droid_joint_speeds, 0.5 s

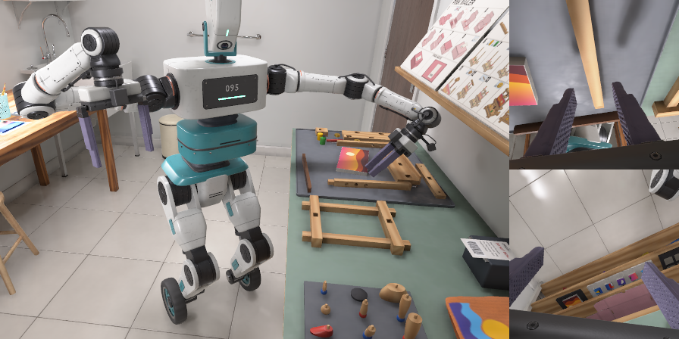R joints 147 88 -109 121 -70 114 -157, 313 -394 1024, 14 3 -99, -26 97 0, 128. L joints 85 62 -96 55 -58 106 48, 412 431 827, -36 -50 -79, 81 -59 0, 48. Torso joints 271. Base. Camera 1153 -564 1379, -75 49 -44, 54 84 3

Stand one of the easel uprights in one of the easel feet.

[0.00, 0.00, 0.00, 0.00, 0.00, 0.00, 0.00, 0.00, -0.17, -0.08, -0.01, -0.13, 0.00, -0.13, -0.13, 0.63, 0.000, 0.000, 0.000, 0.000]
